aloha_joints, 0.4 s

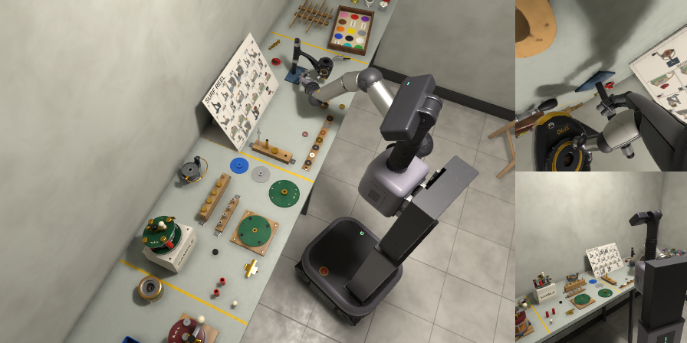R joints 113 11 13 81 -141 -57 36, 660 -294 96, 36 -93 0, 84 32 -43, 58, tips 23 1 104, 20 72 105, 6 72 105, -8 34 55. Torso joints 698. Base. Camera -141 798 1515, 36 -34 -87, -68 -73 0
[1.974, 0.198, 0.226, 1.422, -2.460, -0.996, 0.620, 0.72, 0.023, 0.001, 0.104, 0.020, 0.072, 0.105, 0.006, 0.072, 0.105, -0.008, 0.034, 0.055, 0.698, 0.000, 0.000, 0.000]

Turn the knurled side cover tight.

[2.101, 0.271, 0.182, 1.651, -2.559, -1.061, 0.705, 0.59, 0.011, 0.011, 0.104, 0.020, 0.072, 0.105, 0.006, 0.071, 0.105, -0.008, 0.034, 0.055, 0.698, 0.000, 0.000, 0.000]
